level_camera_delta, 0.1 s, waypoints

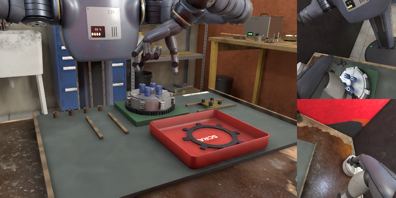R -342 -28 505, 0 100 0, 1 0 -100, 96, tips 15 -12 123, 21 106 124, 4 106 125, -13 107 122, -28 104 102. L 27 138 695, -2 100 -1, 97 2 -26, 88, tips 15 4 125, 23 -97 127, 6 -101 125, -10 -40 66, -21 -39 60. Camera 268, 1 31 95, 100 -2 0

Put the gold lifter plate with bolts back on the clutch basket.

R500499501500500501500 L523500499500491500485t500491500i500505499m500507500r500500499l500500500
